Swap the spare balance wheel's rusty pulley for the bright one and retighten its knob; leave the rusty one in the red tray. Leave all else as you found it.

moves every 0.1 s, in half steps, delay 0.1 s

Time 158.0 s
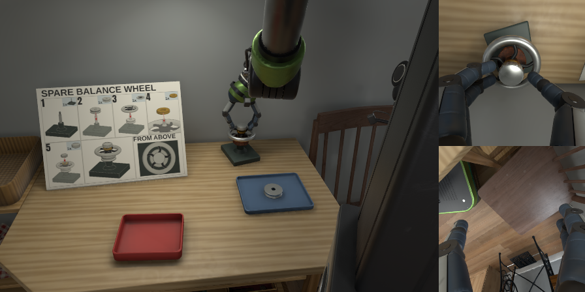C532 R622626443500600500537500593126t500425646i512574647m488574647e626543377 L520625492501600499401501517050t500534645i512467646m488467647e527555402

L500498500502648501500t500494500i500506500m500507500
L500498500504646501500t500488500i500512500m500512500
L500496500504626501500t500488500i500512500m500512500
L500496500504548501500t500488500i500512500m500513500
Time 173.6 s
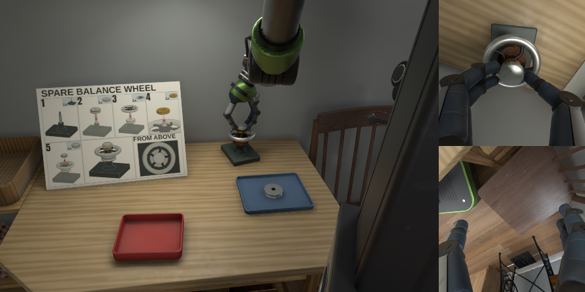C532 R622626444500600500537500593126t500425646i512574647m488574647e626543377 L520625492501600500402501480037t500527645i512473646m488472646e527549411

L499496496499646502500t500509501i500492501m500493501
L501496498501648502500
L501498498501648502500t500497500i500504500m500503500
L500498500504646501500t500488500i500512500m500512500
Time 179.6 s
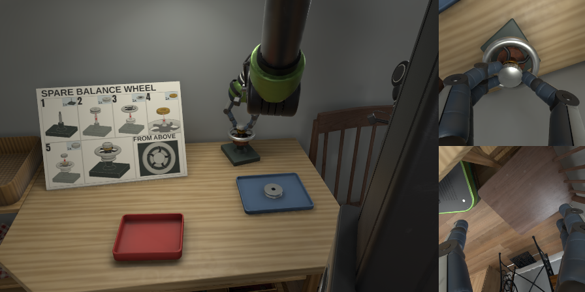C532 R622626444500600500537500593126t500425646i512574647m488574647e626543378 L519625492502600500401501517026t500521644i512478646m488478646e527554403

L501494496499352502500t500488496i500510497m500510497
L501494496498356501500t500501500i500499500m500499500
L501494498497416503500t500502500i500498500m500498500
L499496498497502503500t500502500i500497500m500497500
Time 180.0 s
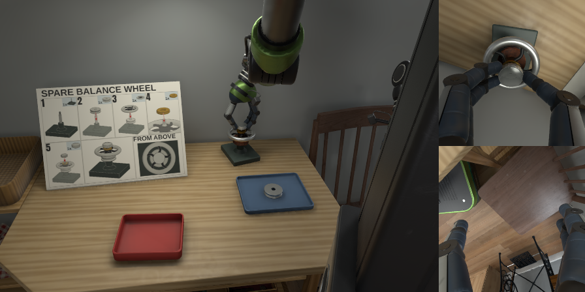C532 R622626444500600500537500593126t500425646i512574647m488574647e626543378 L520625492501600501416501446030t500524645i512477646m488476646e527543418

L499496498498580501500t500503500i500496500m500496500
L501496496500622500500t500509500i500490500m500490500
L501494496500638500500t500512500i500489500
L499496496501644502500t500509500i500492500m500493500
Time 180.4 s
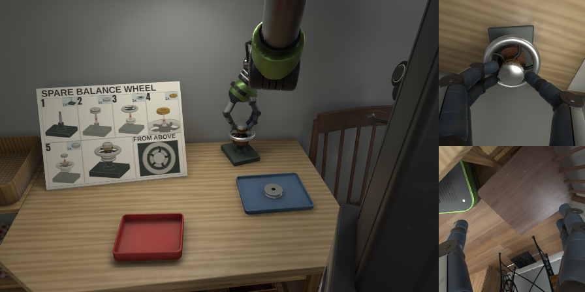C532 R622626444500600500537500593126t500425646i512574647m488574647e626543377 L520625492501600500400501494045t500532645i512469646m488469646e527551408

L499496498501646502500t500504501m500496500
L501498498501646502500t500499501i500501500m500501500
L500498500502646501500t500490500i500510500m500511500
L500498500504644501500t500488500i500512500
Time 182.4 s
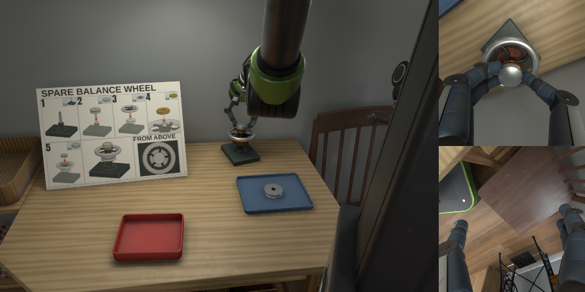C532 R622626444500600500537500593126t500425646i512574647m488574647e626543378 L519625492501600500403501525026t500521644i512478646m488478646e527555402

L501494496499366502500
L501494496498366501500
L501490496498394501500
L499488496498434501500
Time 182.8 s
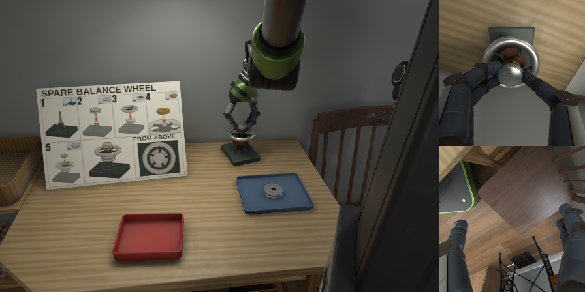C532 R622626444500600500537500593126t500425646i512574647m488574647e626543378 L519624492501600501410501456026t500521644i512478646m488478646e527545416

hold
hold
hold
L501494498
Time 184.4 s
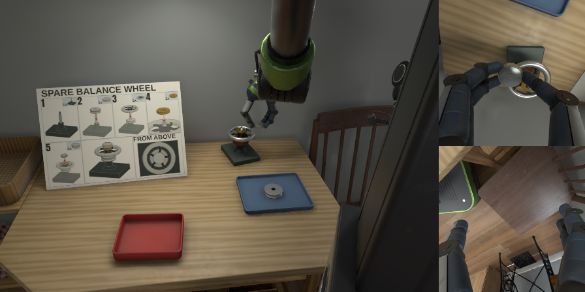C532 R622626444500600500537500593126t500425646i512574647m488574647e626543378 L536621483500600500403500475026t500521644i512478646m488478646e533553404

L575560460500548500500
L568570462500548500500
L556582467500548500500
L546588473501546498500
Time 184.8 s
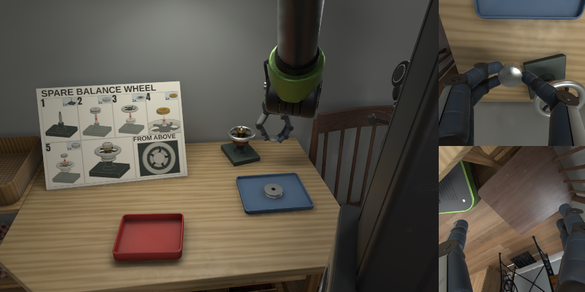C532 R622626444500600500537500593126t500425646i512574647m488574647e626543378 L547632477500600500400500502026t500521644i512478646m488478646e537557398

L532588482501542498500
L520582489502536499500
L510568492
L503552495
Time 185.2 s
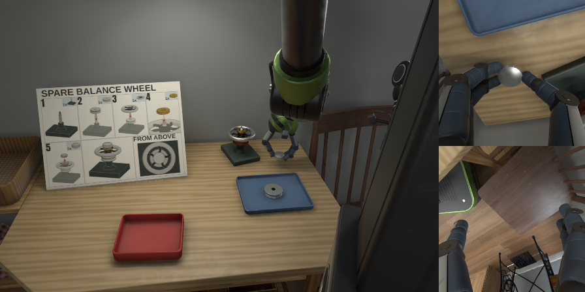C532 R622626444500600500537500593126t500425646i512574647m488574647e626543378 L551646475500600500402500522026t500521644i512478646m488478646e539556397

L501536496
L499522498500502500500t500479491i500518493m500519493
Lt500493498i500506498m500507498
Lt500501500i500499500m500499500
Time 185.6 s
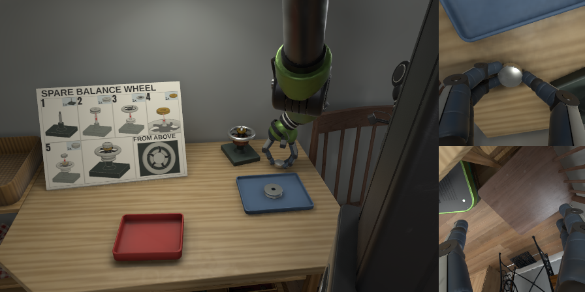C532 R622626444500600500537500593126t500425646i512574647m488574647e626543378 L551651475500600500403500524027t500522644i512478646m488478646e540555400

Lt500502500i500498500m500498500
Lt500503500i500497500m500497500
Lt500503500i500496500m500496500
Lt500508500i500493500m500493500
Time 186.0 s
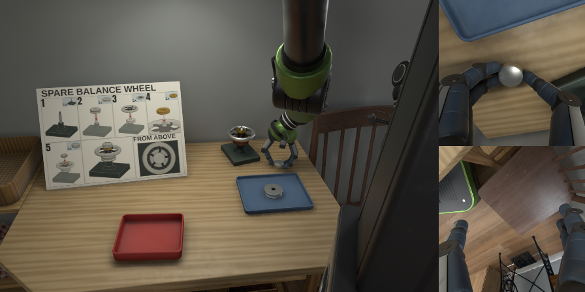C532 R622626444500600500537500593126t500425646i512574647m488574647e626543378 L551651475500600500403500524033t500525645i512475646m488475647e540554400

Lt500506500
Lt500505501i500496500m500496500
L501496498
L501490498
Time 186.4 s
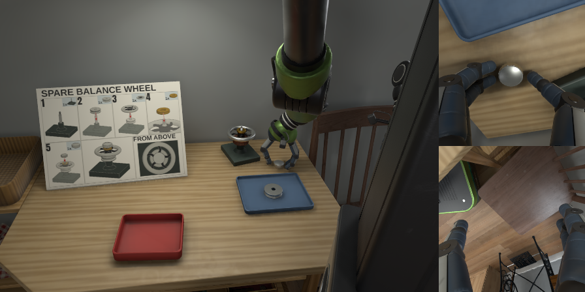C532 R622626444500600500537500593126t500425646i512574647m488574647e626543378 L551651475500600500403500524045t500532645i512469646m488469647e540555400

L501482496
L501472496
L499460496t500504500i500496500m500496500
L495440495500498500500t500512500i500487500m500488500
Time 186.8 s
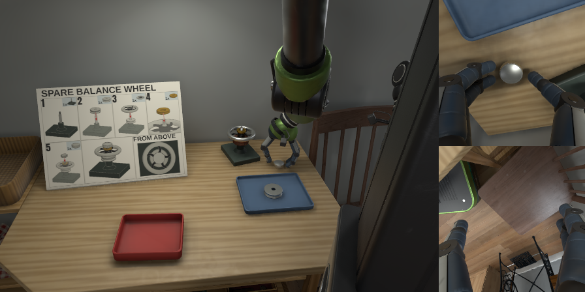C532 R622626444500600500537500593126t500425646i512574647m488574647e626543378 L551648475500600500403500524047t500533646i512469646m488469647e539556398

L489420489500496500500t500520500i500480500m500480500
L477400486500494500500t500526500i500474500m500474500
L462388480500492500500t500524500i500476500m500475500
L445388481500490500500t500516499
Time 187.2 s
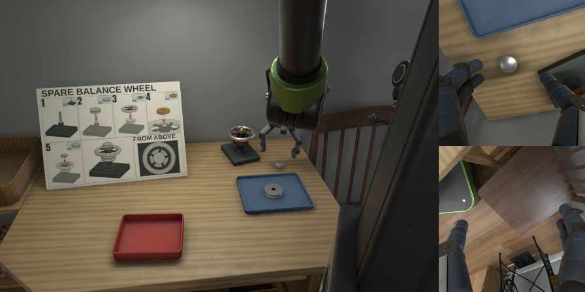C532 R622626444500600500537500593126t500425646i512574647m488574647e626543378 L549636474500600500402500522090t500555646i512447647m488447647e537559392

L427394487500490500500m500492499
L411410501500490500500
L398426518500490500500
L396452543499490502500
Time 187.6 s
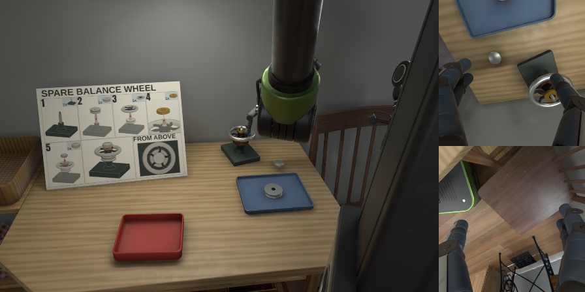C532 R622626443500600500537500593126t500425646i512574647m488574647e626543378 L536619474501600501401501516113t500566645i512435647m488435647e530563387

L400474565499490502500
L419496578499490502500
L441508582500490500500
L466514567500492500500
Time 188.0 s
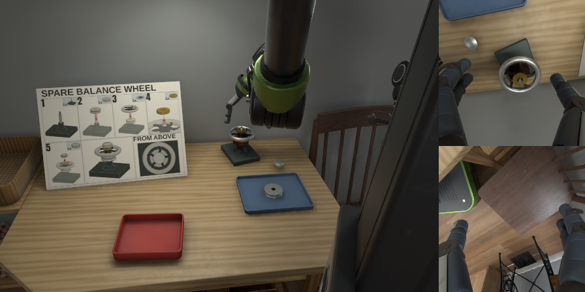C532 R622626444500600500537500593126t500425646i512574647m488574647e626543378 L522617485500600500401500511114t500566645i512435647m488435646e527558397

L483512549500494500500
L495508528502496501500
hold
hold
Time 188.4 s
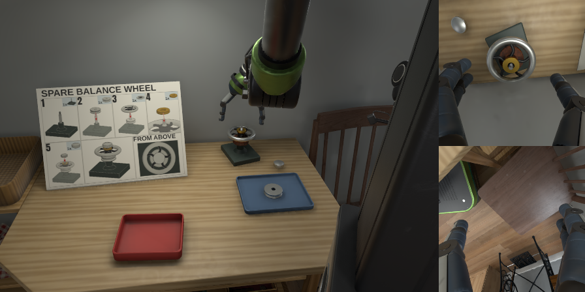C532 R622626444500600500537500593126t500425646i512574647m488574647e626543377 L520619492500600500400500508114t500566645i512435647m488435646e527554404

hold
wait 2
L501502498
L501506496
L503516497
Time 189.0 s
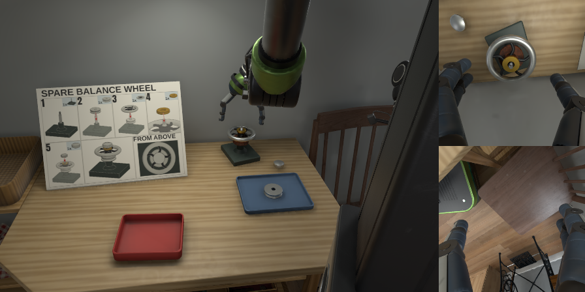C532 R622626444500600500537500593126t500425646i512574647m488574647e626543378 L520619492500600500400500508114t500566645i512435647m488435646e527554404

L503526497
L503540497
L501550498
L501550498
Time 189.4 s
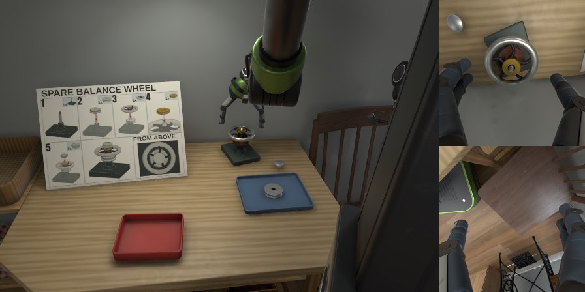C532 R622626444500600500537500593126t500425646i512574647m488574647e626543378 L520624492500600500400500508114t500566645i512435647m488435646e527553405

L501542498t500495500i500504500m500505500
L501530496t500487500i500511500m500512500
L501520496i500511500m500512500
Lt500488500i500511500m500512500
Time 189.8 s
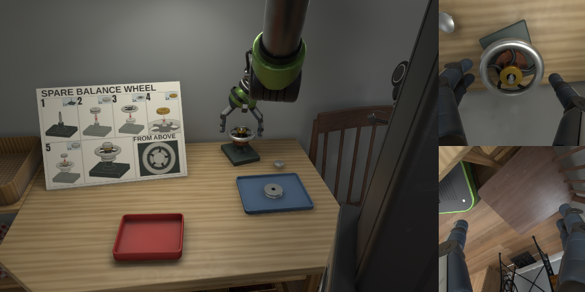C532 R622626444500600500537500593126t500425646i512574647m488574647e626543378 L520631492500600500400500508099t500558645i512442647m488442646e528552407

Lt500497500i500502500m500503500
Lt500484501i500511501m500512501
Lt500471498i500521500m500522500
Lt500464496i500527499m500528499
hold
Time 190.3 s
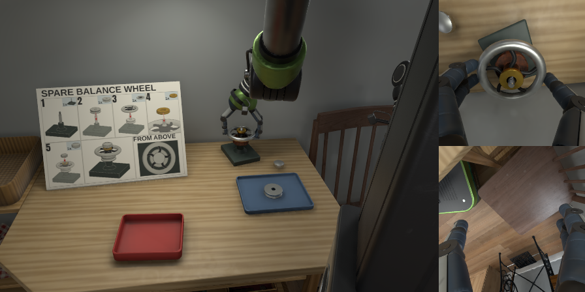C532 R622626444500600500537500593126t500425646i512574647m488574647e626543378 L520632492500600500400500508090t500553645i512446647m488446646e528552407

L501498496t500463495i500530498m500531498
L501492496
L501484496t500464495
L501470496
L501452498
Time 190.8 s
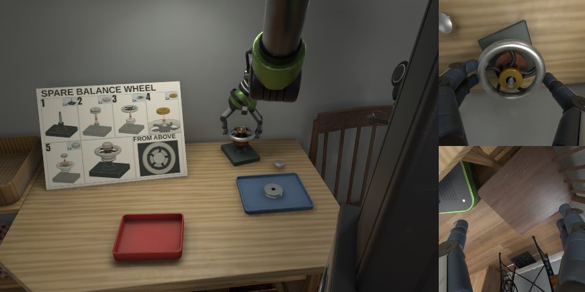C532 R622626444500600500537500593126t500425646i512574647m488574647e626543378 L520631492500600500400500508089t500552645i512446647m488446646e528552406

L501436498
L498426493
L479434470500498500500
L457454443500496500500
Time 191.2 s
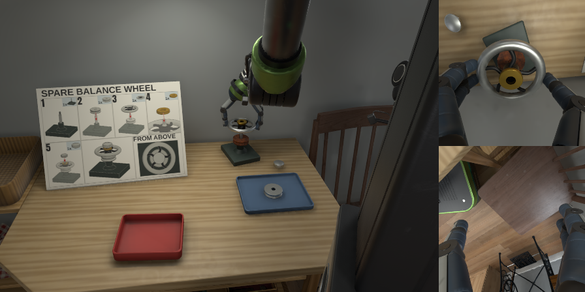C532 R622626444500600500537500593126t500425646i512574647m488574647e626543377 L519621491500600501400500508089t500552645i512446647m488446646e527554403

L439488418499494502500
L430518407500492500500
L430546405500492500500
L431566409500490500500
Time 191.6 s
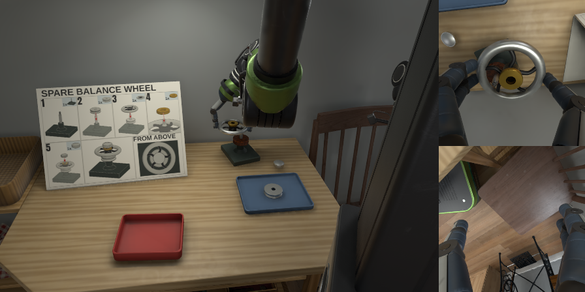C532 R622626444500600500537500593126t500425646i512574647m488574647e626543377 L509622478500600501400500504089t500552645i512446647m488446646e523562390

L439582418499490502500
L448592430499490502500
L461598446500492500500
L475594462500494500500
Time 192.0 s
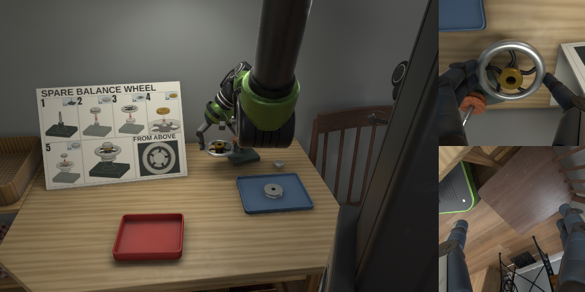C532 R622626444500600500537500593126t500425646i512574647m488574647e626543378 L500637466500600500400500499089t500552645i512446647m488446646e520565381

L485578477500496500500
L495558488
L499536496
L501522496t500472498i500523500m500524500
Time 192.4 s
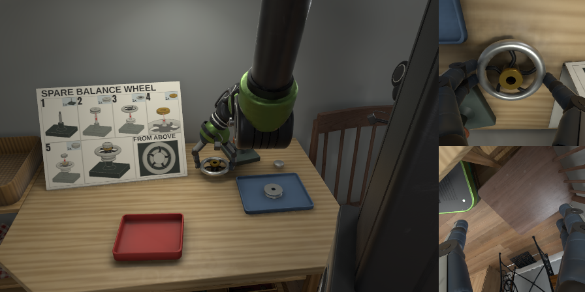C532 R622626444500600500537500593126t500425646i512574647m488574647e626543378 L498648464500600500400500497089t500552645i512446647m488446646e520565382

Lt500491500i500508500m500508500
Lt500501500i500499500m500499500
Lt500502500i500498500m500498500
Lt500503500i500497500m500497500
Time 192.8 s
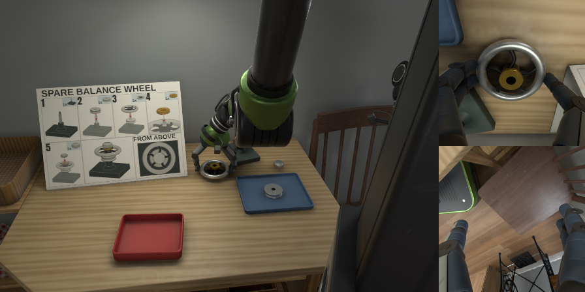C532 R622626444500600500537500593126t500425646i512574647m488574647e626543378 L498650464500600500400500497095t500555645i512443647m488443646e520564383

L501498498t500503500i500496500m500496500
Lt500513500i500489500m500490500
Lt500511500i500492500m500492500
Lt500507500i500496500m500495500
L501496498
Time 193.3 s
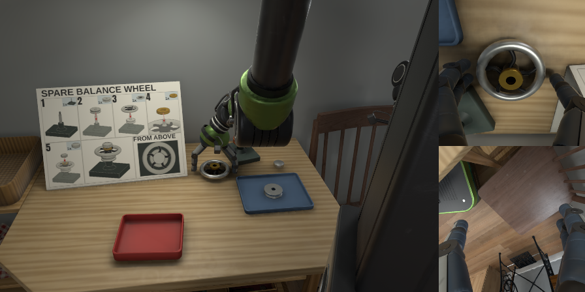C532 R622626444500600500537500593126t500425646i512574647m488574647e626543378 L498650464500600500400500497115t500566645i512435647m488435646e520564383

L501488498
L501480496
L501464496
L502450499t500495500i500504500m500505500
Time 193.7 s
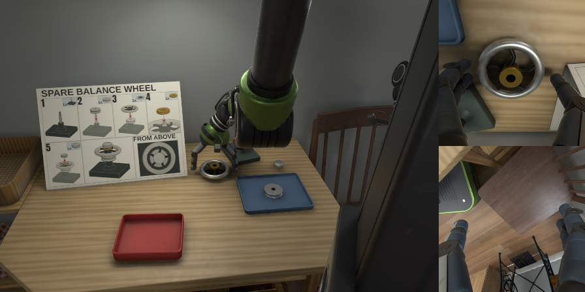C532 R622626444500600500537500593126t500425646i512574647m488574647e626543378 L498647464500600500400500497114t500566645i512435647m488435646e520565382

L505430503t500487500i500512500m500513500
L511414511500502500500t500487500m500513500
L524406527500506500500t500487500i500511500m500513500
L538406543t500488500i500511500m500512500
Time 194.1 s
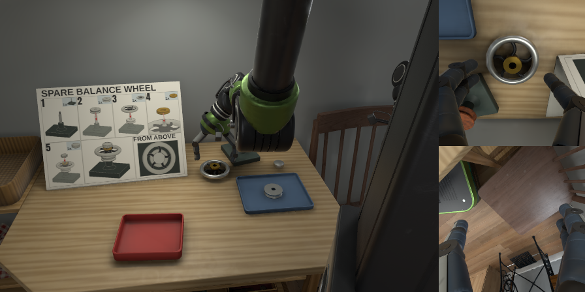C532 R622626444500600500537500593126t500425646i512574647m488574647e626543378 L499635466500600500400500498088t500553645i512447647m488448646e520565380

L550414561500508500500t500494500i500510500m500506500
L560424572500508500500t500495500i500505500m500506500
L566436580500508500500t500499500i500500499m500501500
L569448583500508500500t500492500i500503500m500506500
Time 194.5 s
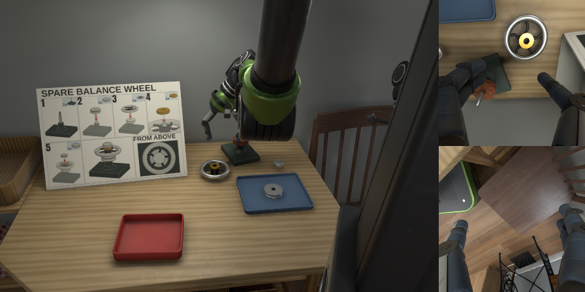C532 R622626444500600500537500593126t500425646i512574647m488574647e626543378 L507623476500600500400500502073t500546645i512455647m488456646e523562389

L566460580500508500500t500498500i500502500m500501500
L560474572500508500500t500493500i500506500m500505500
L547486556t500502500i500501500m500499500
L535496538500506500500
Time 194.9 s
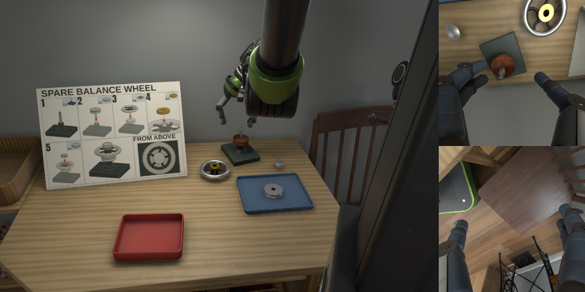C532 R622626444500600500537500593126t500425646i512574647m488574647e626543378 L517618489500600500400500506065t500541645i512458646m488459646e526556401

L520500520
hold
hold
hold
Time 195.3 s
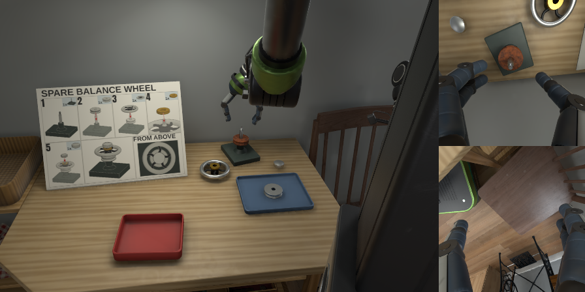C532 R622626444500600500537500593126t500425646i512574647m488574647e626543377 L519619491500600500400500508069t500544645i512457646m488457646e527554404

hold
L500502500
L500508500
L500518500
L501528498
L501540498
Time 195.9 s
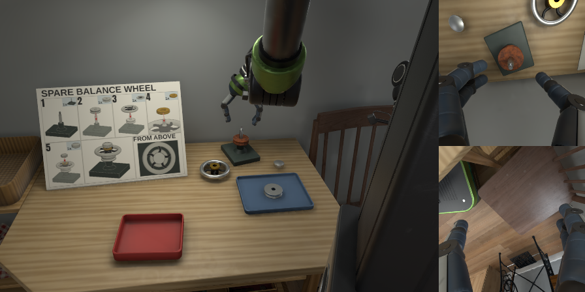C532 R622626444500600500537500593126t500425646i512574647m488574647e626543378 L519621492500600500400500508069t500544645i512457646m488457646e527553405

L501552498
L501560496
L501562496
L501556496
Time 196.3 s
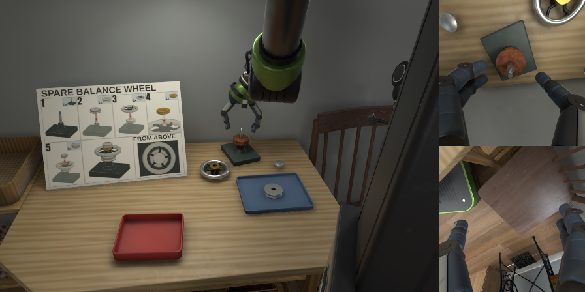C532 R622626444500600500537500593126t500425646i512574647m488574647e626543378 L519629492500600499400500508069t500544645i512457646m488457646e528552407

L502544499t500495500i500504500m500504500
L501530496t500488500i500512500m500512500
L501518496t500488500i500512500m500512500
Lt500488500i500512500m500512500
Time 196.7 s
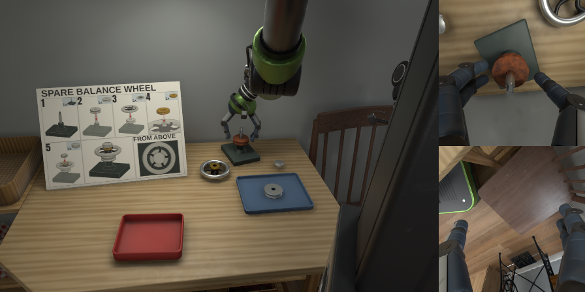C532 R622626444500600500537500593126t500425646i512574647m488574647e626543378 L519637492500600499400500508056t500537645i512463647m488463646e528550410

L501502498t500498500i500502500m500501500
Lt500487497i500510498m500509498
Lt500475491i500519495m500518495
Lt500469488i500524493m500523494
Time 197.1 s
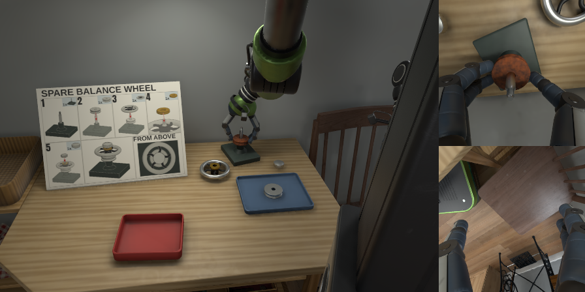C532 R622626443500600500537500593126t500425646i512574647m488574647e626543378 L519637492500600500400500508048t500532645i512467647m488468646e528549411

Lt500471489i500524493
Lt500470489i500527492m500526493
L501492496
L501486496
